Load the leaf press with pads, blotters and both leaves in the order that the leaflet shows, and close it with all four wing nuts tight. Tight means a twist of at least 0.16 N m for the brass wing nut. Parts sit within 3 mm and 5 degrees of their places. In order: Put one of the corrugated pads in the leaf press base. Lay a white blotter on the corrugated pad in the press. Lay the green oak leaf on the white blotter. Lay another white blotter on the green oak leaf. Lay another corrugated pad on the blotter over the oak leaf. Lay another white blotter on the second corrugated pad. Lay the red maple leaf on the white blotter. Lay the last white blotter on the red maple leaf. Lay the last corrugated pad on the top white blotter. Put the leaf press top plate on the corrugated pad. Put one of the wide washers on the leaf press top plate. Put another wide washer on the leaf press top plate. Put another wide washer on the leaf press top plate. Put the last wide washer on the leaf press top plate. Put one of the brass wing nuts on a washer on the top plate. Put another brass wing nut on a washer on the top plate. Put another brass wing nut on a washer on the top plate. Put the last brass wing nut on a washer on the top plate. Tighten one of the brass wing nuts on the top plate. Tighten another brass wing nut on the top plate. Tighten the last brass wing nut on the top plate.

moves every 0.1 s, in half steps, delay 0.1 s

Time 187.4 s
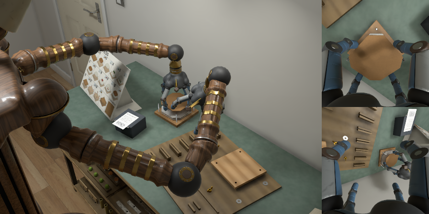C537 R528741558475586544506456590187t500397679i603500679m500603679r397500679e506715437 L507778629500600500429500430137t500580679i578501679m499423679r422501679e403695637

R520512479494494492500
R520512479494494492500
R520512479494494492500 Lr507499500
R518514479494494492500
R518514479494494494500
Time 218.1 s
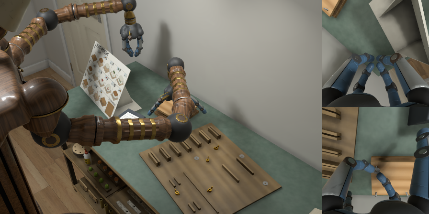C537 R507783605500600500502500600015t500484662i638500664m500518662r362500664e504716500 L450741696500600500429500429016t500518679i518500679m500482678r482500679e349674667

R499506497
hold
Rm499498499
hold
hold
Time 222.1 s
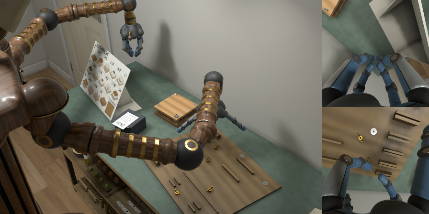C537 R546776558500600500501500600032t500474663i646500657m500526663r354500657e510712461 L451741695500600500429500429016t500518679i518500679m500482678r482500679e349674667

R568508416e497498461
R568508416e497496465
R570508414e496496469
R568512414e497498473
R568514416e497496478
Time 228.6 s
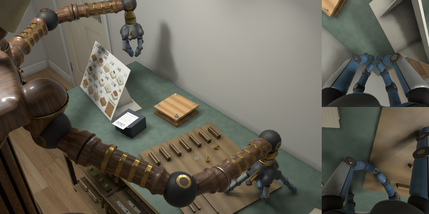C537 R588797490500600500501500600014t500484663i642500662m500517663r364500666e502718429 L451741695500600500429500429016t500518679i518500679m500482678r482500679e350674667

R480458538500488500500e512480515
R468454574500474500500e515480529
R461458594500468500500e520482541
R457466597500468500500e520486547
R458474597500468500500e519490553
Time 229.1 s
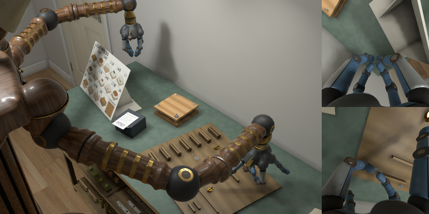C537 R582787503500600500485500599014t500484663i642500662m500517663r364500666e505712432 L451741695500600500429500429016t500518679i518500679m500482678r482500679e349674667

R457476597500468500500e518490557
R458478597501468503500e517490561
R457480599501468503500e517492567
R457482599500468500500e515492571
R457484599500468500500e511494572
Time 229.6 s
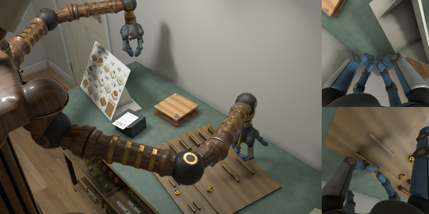C537 R571781530500600500456500590014t500484663i642500662m500517663r364500666e509709445 L451741695500600500429500429016t500518679i518500679m500482678r482500679e349674667

R458484597502470501500e512490576
R458486597502470501500e509490577
R457486599501468498500e507488583
R457488599501468498500
R457488599502468501500
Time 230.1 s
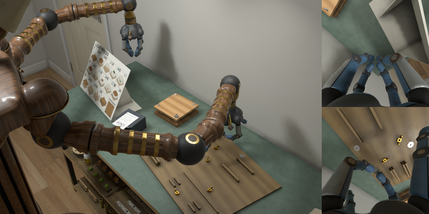C537 R560778557500600500431500572014t500484663i642500662m500517663r364500666e512706464 L451741695500600500429500429016t500518679i518500679m500482678r482500679e349674667

R458490597502468501500
R458490597501468498500e492488595
R458490597501468498500e488486595
R457490599502468501500e482486600
R455492599502470501500
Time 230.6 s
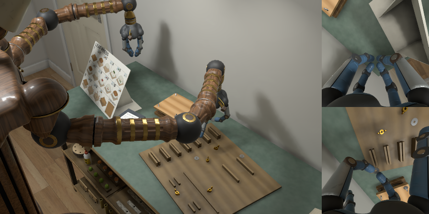C537 R548775585500600499412500548014t500484663i642500662m500517663r364500666e510703487 L451741695500600500429500429016t500518679i518500679m500482678r482500679e349674667

R458494597501470498500
R458496597501468498500
R458496597503468499500
R458496596503470499500e450486606
R463498589503472499500e445484604
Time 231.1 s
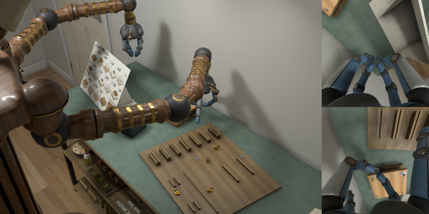C537 R537775613499600499402499519014t500484663i642500662m500517663r364500666e502701514 L450741696500600500429500429016t500518679i518500679m500482678r482500679e349674667

R467502575503476499500
R479510541501486498500
R494514511
R502512494
R500508494503500499500
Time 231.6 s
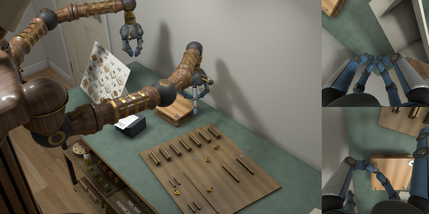C537 R530777629499600499400499502014t500484663i642500662m500517663r364500666e491699532 L450741696500600500429500429016t500518679i518500679m500482678r482500679e349674667

hold
hold
hold
hold
hold
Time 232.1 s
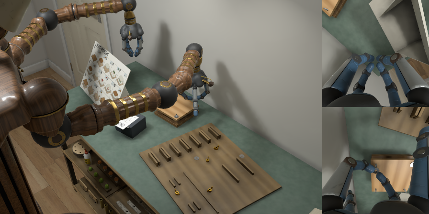C537 R530778629500600500400500502014t500484663i642500662m500517663r364500666e492700531 L450741696500600500429500429016t500518679i518500679m500482678r482500679e349674667

hold
hold
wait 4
R499498491
hold
hold
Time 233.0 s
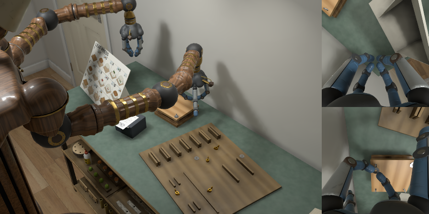C537 R530778628500600500400500502014t500484663i642500662m500517663r364500666e492700530 L450741696500600500429500429016t500518679i518500679m500482678r482500679e349674667

hold
R499504496
R499510496
R498512495
R499510496
R499508496
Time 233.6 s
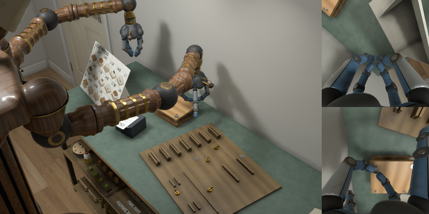C537 R530780628500600500400500502014t500484663i642500662m500517663r364500666e492701530 L450741696500600500429500429016t500518679i518500679m500482678r482500679e349674667

R499506497
R499506497
R499506497
R498506495
R498506495
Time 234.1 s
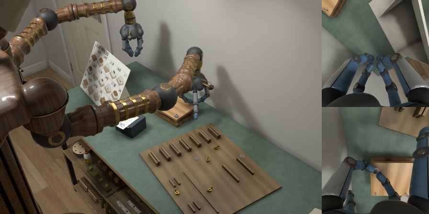C537 R530782628500600500400500502014t500484663i642500662m500517663r364500666e491702531 L450741696500600500429500429016t500518679i518500679m500482678r482500679e349674667

hold
hold
hold
R498498495
R498494495
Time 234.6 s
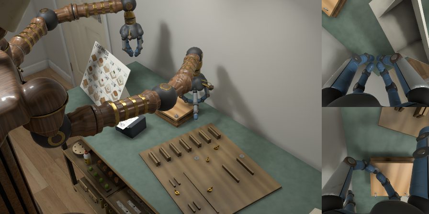C537 R530783628500600500400500502014t500483663i642500662m500517662r364500666e491703530 L450741696500600500429500429016t500518679i518500679m500482678r482500679e349674667

R499494497
R499496497
R497500497
R497502497
R499504497
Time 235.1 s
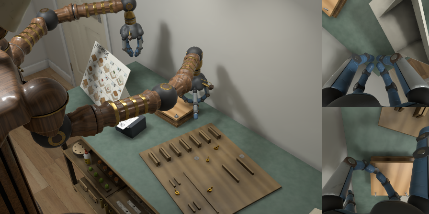C537 R530782628500600500400500502014t500484663i642500662m500517663r364500666e492702530 L450741696500600500429500429016t500518679i518500679m500482678r482500679e349674667

R499506496
hold
hold
hold
R498504495
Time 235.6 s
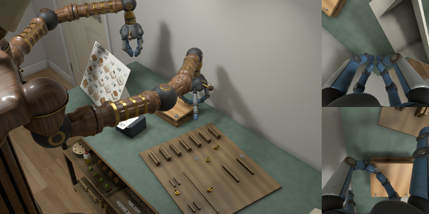C537 R530784628500600500400500502014t500484663i642500662m500517663r364500666e491703531 L450741696500600500429500429016t500518679i518500679m500482678r482500679e349674667

R498510495
R499510496
R499506497t500501500r495500496
Rm500499499r498500499
Rt500499500m500501500r499500500
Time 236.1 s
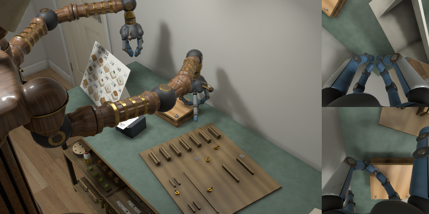C537 R530786628500600500400500502013t500484663i642500662m500517663r364500666e491704531 L450741696500600500429500429016t500518679i518500679m500482678r482500679e349674667

R499498496t500498499m500502500r501500500
Rt500497499m500503500
Rt500497500m500503500
Rt500494500i502500499m500506500r493500495
Rt500493500i503500497m500506500r494500495
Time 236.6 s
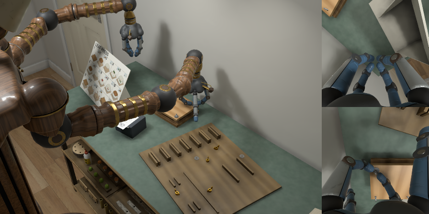C537 R530786628500600500400500502020t500481662i642500662m500520663r369500670e491704531 L450741696500600500429500429016t500518679i518500679m500482678r482500679e349674667

Rt500495500i504500497r488500490
hold
hold
Rr494500495
Ri502500498
hold
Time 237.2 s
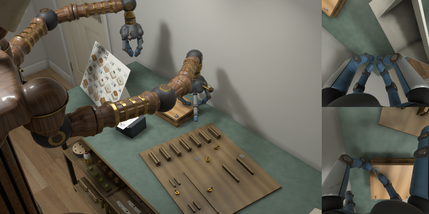C537 R530786628500600500400500502031t500475662i644500659m500525663r362500665e491704531 L450741696500600500429500429016t500518679i518500679m500482678r482500679e349674667

Rr495500496
Rr495500496
Rr495500496
Rr495500495
hold
R498494495r496500496
R498474495
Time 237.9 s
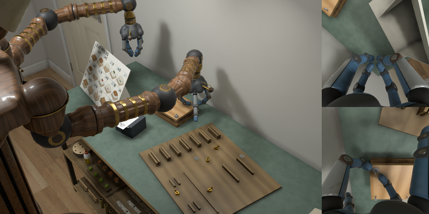C537 R530786628500600500400500502031t500475662i644500659m500525663r358500661e491704531 L450741696500600500429500429016t500518679i518500679m500482678r482500679e349674667

R501454490r495500496e504476501
R518450460r495500496e525476471
R539460425e541488436
R551474403r499500499e545500420
R552486400r499500499e538502420
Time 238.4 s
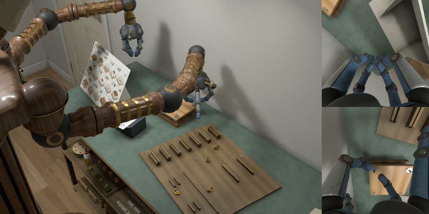C537 R534777621501600500400501502031t500475662i644500660m500525663r354500658e498700521 L450741696500600500429500429016t500518679i518500679m500482678r482500679e349674667

R550496399e533506425
R549500401e527508429
R549504401e522510431
R551506401e517510434
R551508401e514510437
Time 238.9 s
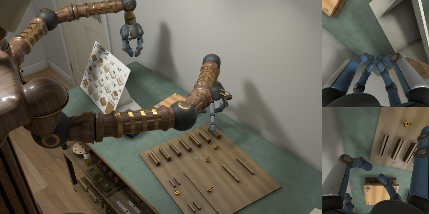C537 R549776594500600500400500502031t500475662i644500660m500525663r355500659e508701496 L450741696500600500429500429016t500518679i518500679m500482678r482500679e349674667

R551510403e510510440
R549514403e508510441
R548516405e505510444
R548520405e503512450
R550524405e499514453
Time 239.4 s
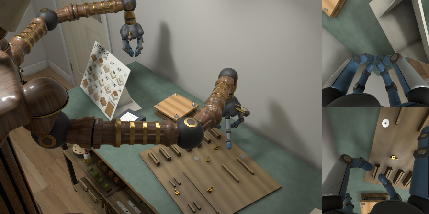C537 R563779568500600500400500502031t500475662i644500660m500525663r355500659e512704475 L451741695500600500429500429016t500518679i518500679m500482678r482500679e349674667

R549528407e499512460
R546532412
R535530430
R523526451
R508514477
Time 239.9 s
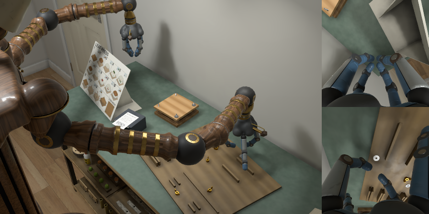C537 R576788544500600500400500502031t500475662i644500660m500525663r355500659e512707462 L451741695500600500429500429016t500518679i518500679m500482678r482500679e349674667

R500502494498498499500
hold
hold
hold
hold
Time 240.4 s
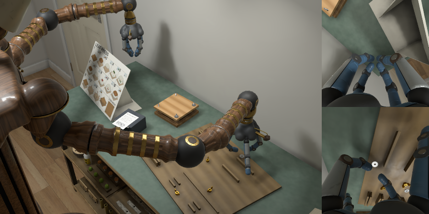C537 R577790542500600500400500501031t500475662i644500660m500525663r355500659e511708461 L451741695500600500429500429016t500518679i518500679m500482678r482500679e349674667

hold
hold
R497498501
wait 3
R501516498
R505534498
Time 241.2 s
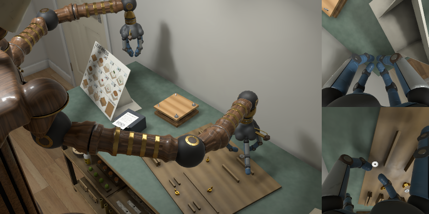C537 R577790542500600500400500501031t500475662i644500660m500525663r355500659e511708461 L451741695500600500429500429016t500518679i518500679m500482678r482500679e349674667

R503534499
R500524500501500498500
R496516499
R496510499t500502500m500497500r499500499
Rt500505500m500495500
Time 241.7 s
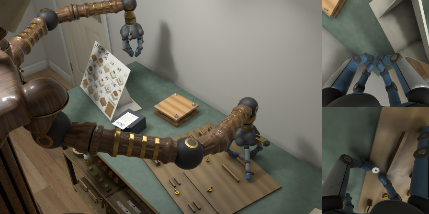C537 R578798542500600500400500501031t500475662i644500660m500525663r355500659e510713463 L451741695500600500429500429016t500518679i518500679m500482678r482500679e349674667

hold
R498500499t500504500m500495500
Rt500504500m500495500r498500498
Rt500504500m500495500
Rt500504501m500496501
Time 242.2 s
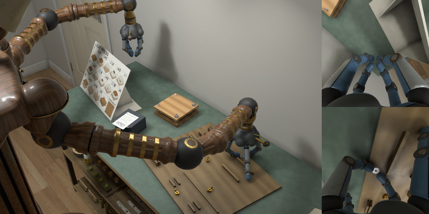C537 R578798542500600500400500501017t500482662i644500660m500518662r356500660e510713463 L451741695500600500429500429016t500518679i518500679m500482678r482500679e349674667

Rt500499500m501500500
Rt500500499i501500499m500499499r499500499
Ri499500501r500500499
Rt500502499m500497499r501500500
Rt500502500i499500501
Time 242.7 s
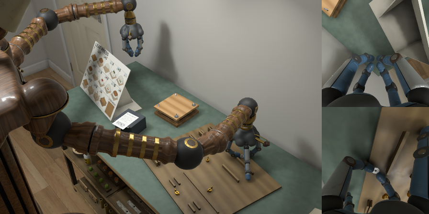C537 R578798542500600500400500501015t500482662i643500661m500517662r359500662e510713463 L451741695500600500429500429016t500518679i518500679m500482678r482500679e349674667

hold
hold
Ri499500501r496500496
R498494499
R498488499
R498476499
